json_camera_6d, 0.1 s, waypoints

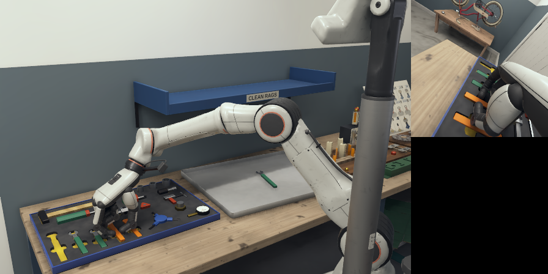R -258 289 1119, 5 98 17, -84 13 -52, 2, tips 25 49 154, 26 81 156, 9 64 89, -14 60 80, -31 59 72. Base. Camera 1436, -1 -96 -29
{"arm": {"position": [-0.258, 0.289, 1.119], "rotation": [0.538, 0.115, -0.835, -0.841, 0.131, -0.524], "gripper": 0.002, "thumb": [0.025, 0.049, 0.154], "index": [0.026, 0.081, 0.156], "middle": [0.009, 0.064, 0.089], "ring": [-0.014, 0.060, 0.080], "little": [-0.031, 0.059, 0.072]}, "base": [0.000, 0.000, 0.000]}

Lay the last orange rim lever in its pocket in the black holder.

{"arm": {"position": [-0.258, 0.289, 1.118], "rotation": [0.531, 0.117, -0.839, -0.846, 0.129, -0.517], "gripper": 0.000, "thumb": [0.025, 0.056, 0.151], "index": [0.027, 0.075, 0.153], "middle": [0.009, 0.064, 0.089], "ring": [-0.015, 0.060, 0.080], "little": [-0.030, 0.059, 0.072]}, "base": [0.000, 0.000, 0.001]}
